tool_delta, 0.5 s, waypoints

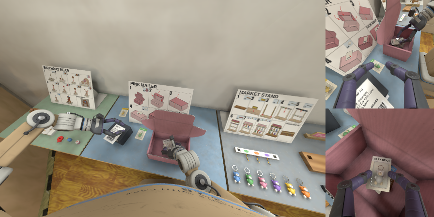R 41 635 241, -23 80 55, 92 0 40, 36, tips 0 -26 146, 0 26 146. L -223 524 303, 79 57 23, 28 0 -96, 26, tips 0 22 146, 0 -21 147. Base. Camera 693, 0 77 64, 100 0 0

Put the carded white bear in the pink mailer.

R500500501500500500511t500494500i500506500 L500500500t500500500i500500500 B501500500
